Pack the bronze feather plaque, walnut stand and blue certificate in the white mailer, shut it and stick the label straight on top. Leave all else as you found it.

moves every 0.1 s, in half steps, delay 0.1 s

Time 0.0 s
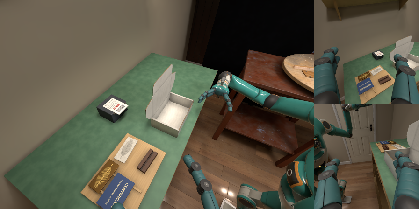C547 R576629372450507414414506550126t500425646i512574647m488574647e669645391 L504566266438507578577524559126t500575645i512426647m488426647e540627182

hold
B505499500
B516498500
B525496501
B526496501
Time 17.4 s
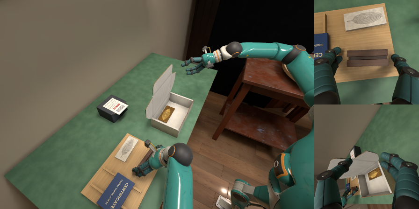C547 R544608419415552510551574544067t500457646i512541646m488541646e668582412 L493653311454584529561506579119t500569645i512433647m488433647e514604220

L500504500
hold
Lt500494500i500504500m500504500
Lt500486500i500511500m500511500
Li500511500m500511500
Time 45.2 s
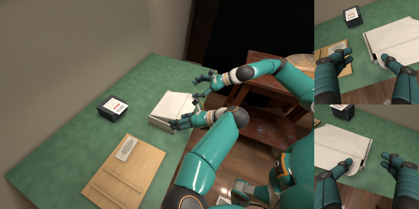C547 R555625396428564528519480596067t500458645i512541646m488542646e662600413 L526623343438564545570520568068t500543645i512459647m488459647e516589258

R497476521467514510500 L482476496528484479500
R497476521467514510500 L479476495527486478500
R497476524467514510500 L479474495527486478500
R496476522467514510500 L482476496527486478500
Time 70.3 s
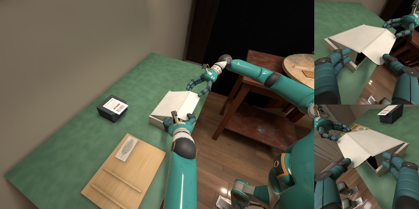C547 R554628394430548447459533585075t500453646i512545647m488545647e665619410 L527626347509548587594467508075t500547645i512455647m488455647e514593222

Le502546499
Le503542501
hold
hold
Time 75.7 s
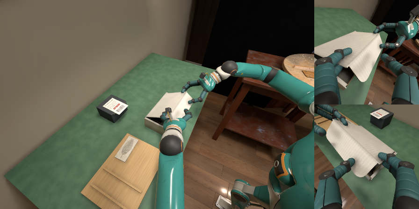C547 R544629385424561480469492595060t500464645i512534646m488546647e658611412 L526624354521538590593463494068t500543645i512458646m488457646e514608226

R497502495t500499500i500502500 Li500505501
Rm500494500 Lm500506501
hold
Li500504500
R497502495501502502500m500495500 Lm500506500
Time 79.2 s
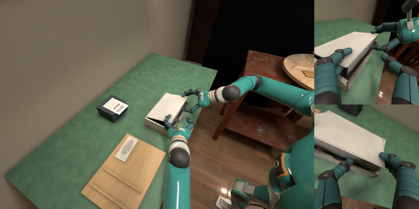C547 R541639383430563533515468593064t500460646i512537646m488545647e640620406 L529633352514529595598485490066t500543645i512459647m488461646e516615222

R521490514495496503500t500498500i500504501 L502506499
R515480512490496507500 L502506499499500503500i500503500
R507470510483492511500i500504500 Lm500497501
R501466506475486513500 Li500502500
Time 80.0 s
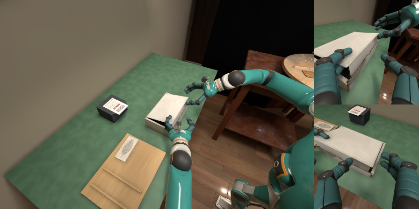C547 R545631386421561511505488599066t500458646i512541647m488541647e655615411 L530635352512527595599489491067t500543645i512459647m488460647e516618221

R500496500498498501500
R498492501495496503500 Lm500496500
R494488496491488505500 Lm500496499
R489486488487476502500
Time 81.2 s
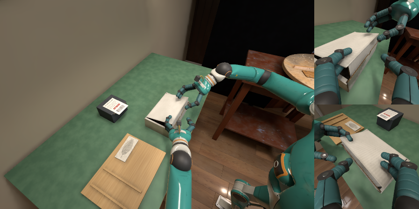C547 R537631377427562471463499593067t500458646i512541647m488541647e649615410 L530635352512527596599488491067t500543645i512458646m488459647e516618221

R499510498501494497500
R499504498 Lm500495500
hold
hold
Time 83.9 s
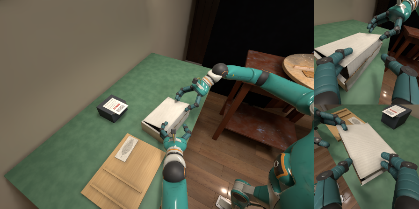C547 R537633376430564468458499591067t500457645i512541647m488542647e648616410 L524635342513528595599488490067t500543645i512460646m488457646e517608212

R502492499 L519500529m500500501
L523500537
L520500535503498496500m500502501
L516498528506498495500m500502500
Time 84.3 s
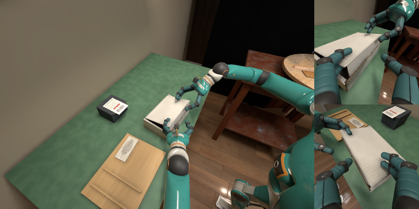C547 R537632376430564468458499591067t500457645i512541647m488542647e648615410 L527635347513528595599489490068t500543645i512459647m488456647e516612217

L508498516506498495500m500502500
L502498508506498495500m500503500
L499498503505498497500
Li500499500
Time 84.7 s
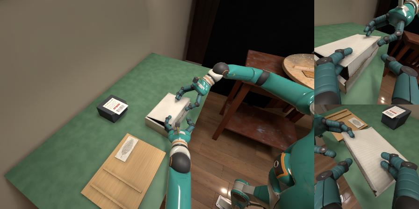C547 R537632376430564468458499591067t500457645i512541647m488542647e648615410 L529634351512522597598485491067t500543645i512459647m488458647e517619220

hold
hold
R500504500
R500508500 Li500498500
R500510500
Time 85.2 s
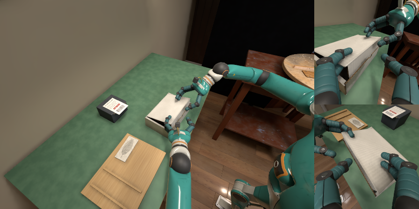C547 R537632376430564468458499591067t500457645i512541647m488542647e648615410 L529634351512522597598485491067t500543645i512459647m488458647e517621220

R500510500 Lm500503500
L497498495
L492498488m500503499
L488500481
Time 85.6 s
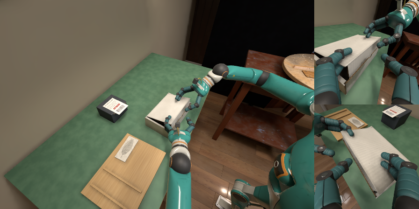C547 R537633376430563468458499591067t500457645i512541647m488542646e648616410 L529634351512522597598485491067t500543645i512458647m488459647e517620219

L486500476
L483498475i500501500m500499500
Rm500499500 L482500473m500498500e488416486
L484500477e487408493
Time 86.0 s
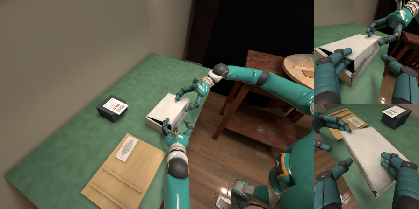C547 R537633376430563468458498591067t500457645i512541647m488542646e648616410 L526634346512522597598485491066t500543645i512458647m488461646e517613215

L487500479m500498500e496432496
L490502489e499466498
Le499486498
L500500500
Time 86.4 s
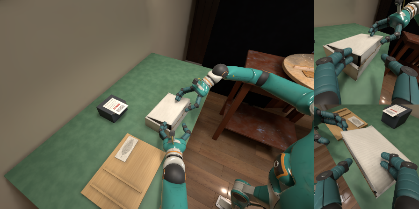C547 R537634376430564468458499591067t500457645i512541647m488541646e648616410 L523634342512522597598485492067t500543645i512459647m488459646e515599214

hold
Rm500500501
R500502500
L500498500t500496501i500504500m500504501
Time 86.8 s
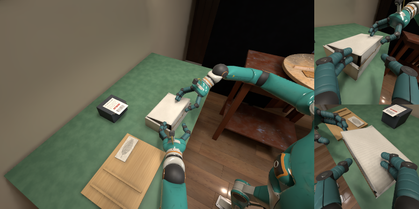C547 R537634376430564468458499591067t500457645i512541647m488541647e648616410 L523634342512522597598485491067t500543645i512459647m488459646e515598214

R502512499 L496494496497500504500t500488501i500512500m500512501
R505522497 L490488489495498507500t500488500i500512500m500512500
R505528497 L483474479491498513500t500488500i500512500m500512500
R504528496 L477466471486496521500t500489500i500512500m500511500
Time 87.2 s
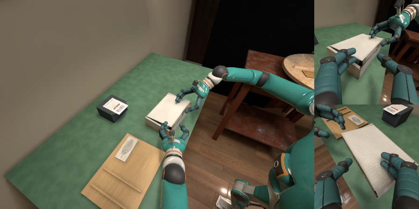C547 R538637376430564468458499591067t500457645i512541647m488541647e649617410 L521632340510525596599488493046t500532646i512469647m488469647e516596213

R504526498m500500499e504508498 L470462475483494524500t500493499i500505499m500505499e512438480
R502522499e504508498 L465470484480494528500t500497500i500503500m500503500e510444493
R500514500 L464482500480494528500t500494499i500504499m500505499e502468508
L462498514479494529500t500486495i500511497m500511497e493494521
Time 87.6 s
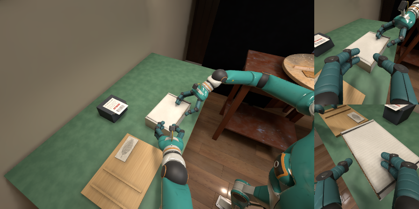C547 R538641375429563468458498591067t500457645i512541647m488542646e650619409 L515625336502536593600504497031t500524645i512476646m488476646e518584209

L461504524479494529500t500497500i500502500m500502500e488500535
L461508529480494528500t500504501m500498501e488498542
Rm500498501 L463508532481494530500t500507503
L463510532481494530500
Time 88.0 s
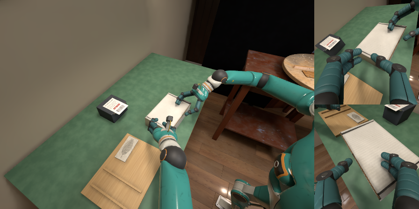C547 R538641375429563469458497591068t500457645i512541647m488542646e650619409 L506626340487550586596528499023t500520645i512480646m488480646e516583216

L460508531480494528500
L462510531479494529500
Rm500498501 L462510531480492530500
L462510531481492530500
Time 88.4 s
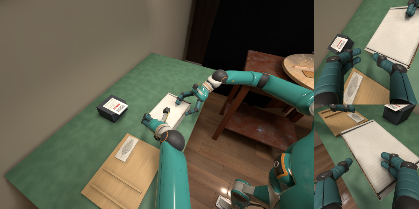C547 R538641375429563469458497591067t500457645i512541647m488542646e650619409 L497628347471558576588548497026t500522646i512479646m488479646e514583227

L462510531480494528500
Rm500497501 L462510531480494528500
L462512531481494530500
L463510530481494530500e506492562
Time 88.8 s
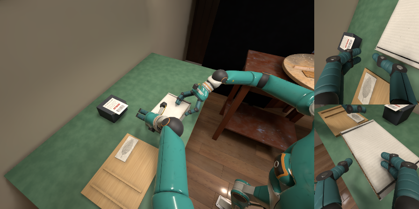C547 R538641375429563469458497591067t500457645i512541647m488542647e650619409 L488631353455560566576565492026t500522646i512479646m488479646e513583239

L464510531480492528500e509496567
L463510532480492528500e511502566
R500512500m500497500 L462514531479494529500
L462512531480494530500
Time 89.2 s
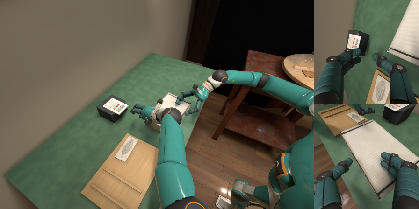C547 R538641375429563469458497591067t500457645i512541647m488542647e650619409 L480633360439558554561578485026t500522646i512479646m488479646e515582253

L465510529482494527500
L470510524485496523500
L479508517490496516500
L488506511494498510500
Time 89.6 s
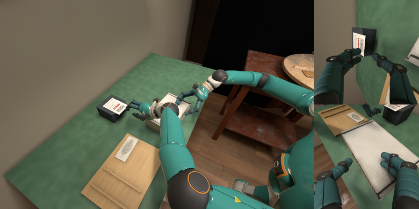C547 R538641375429563469458497591067t500457645i512541647m488541647e650619409 L472635365427551545546586476026t500522646i512479646m488479646e518585266

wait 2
Rm500498500
L498500501
R502510499
R502498499 L492506506
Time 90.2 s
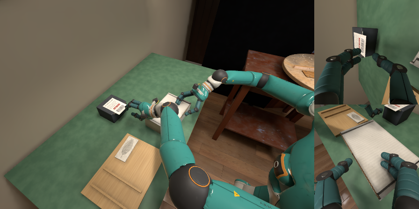C547 R538641375429563469458497591067t500457645i512541647m488542646e650619409 L471635366425550544544586475026t500522646i512479646m488479646e520585268

R501484502496502496500t500504500i500496500m500494500 L481512512
R495468512490508494500t500512500i500488500m500488500 L469522518
R491460522487514491500t500512500i500488500m500488500 L459524521
R488472530480520488500t500512500i500488500m500488500 L460520522
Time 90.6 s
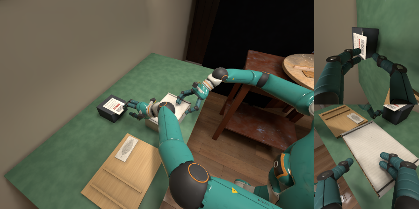C547 R538637376430564468460501592058t500462645i512537647m488536647e649618410 L467637368425550544544586475026t500522646i512479646m488479646e520588271

R485484537478524487500t500511500i500488500m500488500 L465512520
R485490537477526485500t500511500i500488500m500488500 L472508516
R485488537477526485500t500511500i500489500m500489500 L478504513t500495500i500503500m500504500
R486490539477526485500t500503499i500497499m500497499 L488500508t500494500i500504500m500505500
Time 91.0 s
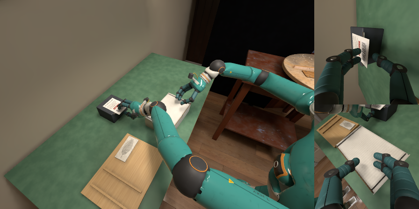C547 R535633384432566470477519595029t500476645i512522647m488522647e646615410 L459641373425550544544586475026t500522646i512479646m488479646e523593277

R486490539477526485500t500502500i500497500m500497500 L496500502t500494500i500504500
R485490537477524485500t500502499i500497499m500498499 Lt500494500i500504500m500505500
R485490537477524485500t500507498i500494498m500494498 Lt500494500i500504500m500505500
R486490539477526485500t500499500i500499500m500500501 Lt500494500i500504500m500505500
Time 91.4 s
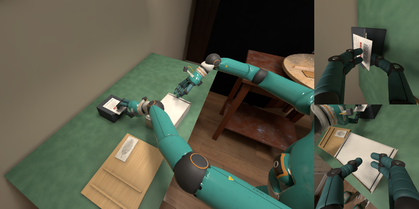C547 R532631392434569471498538592018t500482645i512517646m488516646e641612409 L458640374425550544544586475014t500515646i512483646m488484646e524594279

R486490539477526485500t500502500i500497500m500497500 Lt500494500i500504500m500505500
R486490539477526485500t500499502i500501501m500501501 Lt500494500i500504500m500505500
R485492537477526485500t500502500i500499500m500498499 Li500504500m500505500
R487492536479524486500t500500501i500501501m500501501 Li500504500m500501500
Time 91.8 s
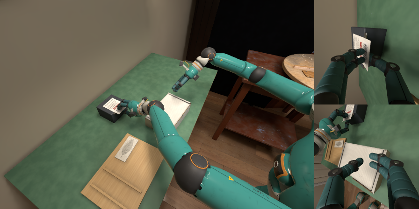C547 R529629400436571470521553582013t500484644i512514646m488514646e636609408 L458640373425550544544587475002t500508646i512488646m488490647e524594279

R488492530483520488500 Li500505500m500500499
R491494522487514491500 Lt500496498i500501499m500503498
R494496514491510496500 Lt500491496i500504498m500508497
R497498508496506497500 Lt500487493i500508496m500511496
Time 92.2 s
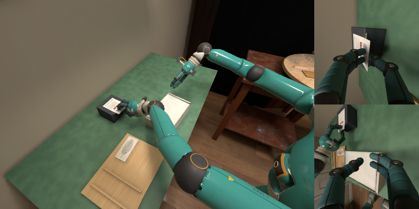C547 R526627406439573470538561570014t500484645i512515647m488515647e631606406 L458640373425550544544587475000t500507646i512490647m488490647e524594279

R499500503 Lt500486493i500510496m500512496
hold
Lt500488494
L500500500
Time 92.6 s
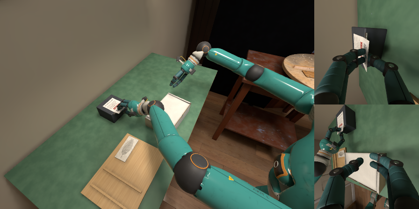C547 R526627407439573470540561568014t500484645i512515647m488515647e630606406 L458640374425550544543587475000t500505645i512491646m488491647e524594279

L504492498
L509478495
L520456490
L528438484
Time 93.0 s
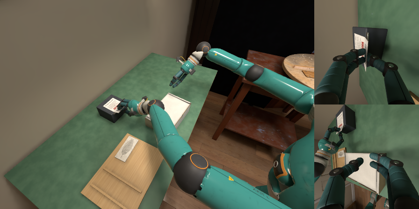C547 R526627408439573470540561568014t500484645i512515647m488515647e630606406 L458639373425550544544587475000t500504645i512491646m488491647e524592278

L538428478
L550424475
L565430478499502498500
L581446488
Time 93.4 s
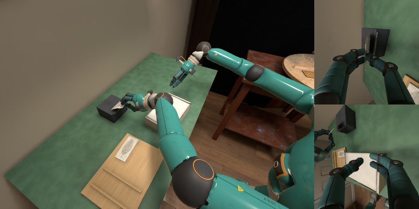C547 R526627407439573470540561568014t500484645i512515647m488515647e630606406 L467624369425550544543587475000t500504645i512491646m488492647e521581270

L594470500497502499500
L601490510496504497500
L603500513497504495500
L604500515e520482530
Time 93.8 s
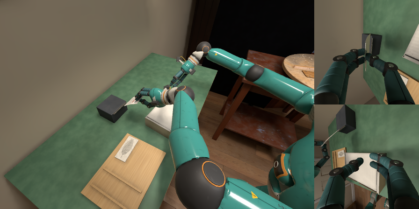C547 R526627407439573470540561568014t500484645i512515647m488515647e630606406 L486616368427551545544586473000t500504645i512491646m488492647e522573268

L604502515498502496500e522480531
L601502514496504497500
L594504513496504496500
L582500512
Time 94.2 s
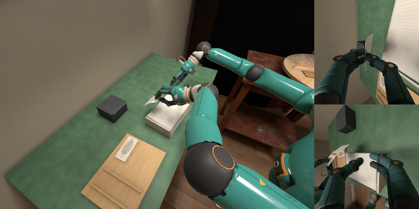C547 R526627407439573470540561568014t500484645i512515647m488515647e630605406 L509617371429554546545584471000t500504645i512491646m488492647e526570275

L558500509499502498500
L537500506499502498500t500490495m500511495
L517500503
hold
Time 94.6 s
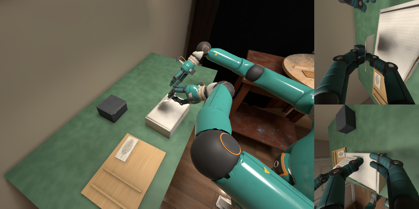C547 R526627407439573470540561568014t500484645i512515647m488515647e630605406 L522617373431556546546583469000t500504645i512491646m488492647e530569280

hold
Li500510495
hold
hold
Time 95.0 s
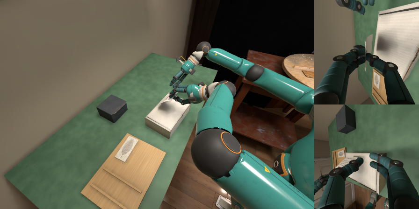C547 R526627407439573470540561568014t500484645i512515647m488515647e630605406 L523617373431556546546583469000t500504645i512491646m488492647e530568280

L497500499
hold
hold
hold
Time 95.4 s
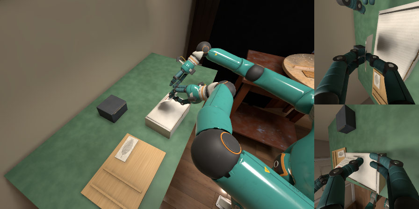C547 R526627407439573470540561568014t500484645i512515647m488515647e630605406 L523617373431556546546583469000t500504645i512492646m488492647e530568280

L496504502500496500500
R499500498 L492512502499494498500
R494502492 L494530501497496495500
R487506482 L499542498493498490500
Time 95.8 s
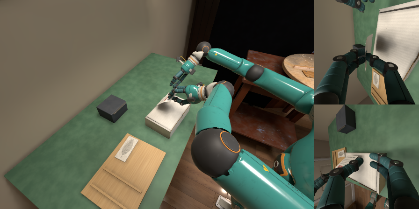C547 R526627407439573470540561568014t500484645i512515647m488515647e630605406 L522618373430556545548583470000t500504645i512492646m488492647e530569281

R476514465 L507542496489500483500
R465520448 L513532494486500476500
R456524435 L510526493484500472500t500491496
R453524429 L508524494481500471500
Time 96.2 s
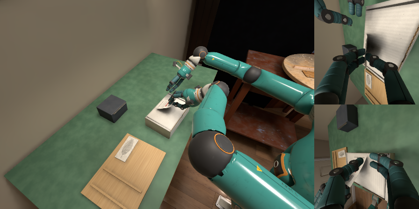C547 R521630400439573470540561568014t500484645i512515647m488515647e627607404 L523626372438568539557574464000t500504645i512492646m488492647e530573282

R460526439 L504524496481500471500
R469526453 L505520497483500471500
R481530467 L504518498485502474500
R492532479 L502516499487502478500
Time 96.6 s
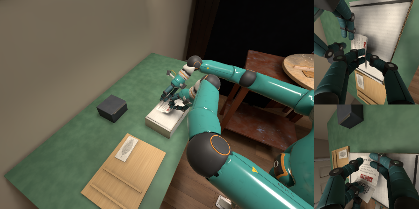C547 R512635387439573470540561568014t500484645i512515647m488515647e620610400 L525632371454584529571554456000t500504645i512492646m488492647e530575283

R498530487 L500512500490500485500
R499524494 L500506500493500490500t500493497i500507497m500509496
R500520496m500504501 Lt500498499i500502499m500503499
Rm500507502 Lt500501500i500499500m500499500
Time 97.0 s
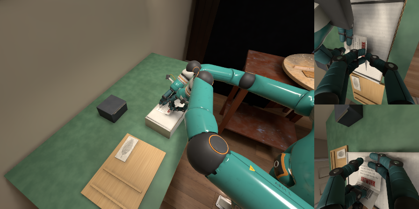C547 R511640384438573471540561568011t500484645i512515647m488509645e620612399 L526635370466591522577541451000t500505645i512492646m488492647e530578284

Rm500509502 Lt500502500i500498500m500498500
Rm500510503 Lt500503500i500497500m500496500
Rm500511503 Lt500504500i500495500m500495500
Rm500512503 L498500501t500510500i500494500m500495500
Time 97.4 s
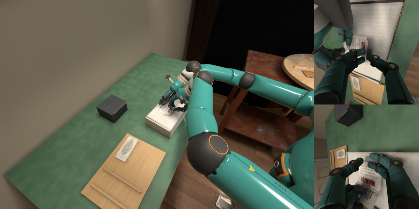C547 R511640384439573471540561569011t500484645i512515647m488509645e620612399 L526635370466591522577541451001t500507645i512489646m488489647e530578284

Rm500513504 Lt500511500i500497501
Rm500514504 Lt500510500
Rm500515504 Lt500507500
hold
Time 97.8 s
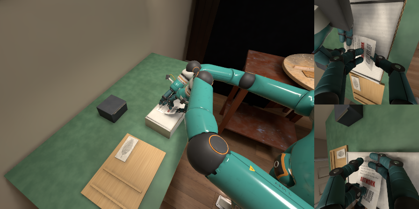C547 R511640384439573471540561569011t500484645i512515647m488510645e620612399 L526635370466591522577541451017t500519645i512485647m488485647e530578284

Rm500516505 L502502499498500496500t500502500
Rm500517505 L505504497496500493500t500500501
Rm500518505 L510508493492500488500t500499500
Rm500518505 L513510491490500485500t500499500
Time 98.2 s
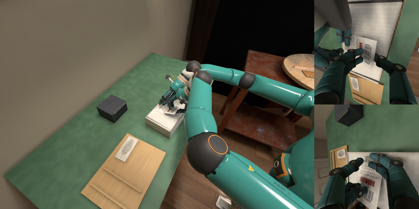C547 R511640384439573471540561569012t500484645i512515647m488511645e620612399 L526635370469593520578537450017t500519646i512485647m488485647e530578285

R500518500m500519505 L519506488491500487500t500499500
Rm500520505 L524500486493500490500
L521498487496500493500t500499500
Rm500521505 L515500490497500495500
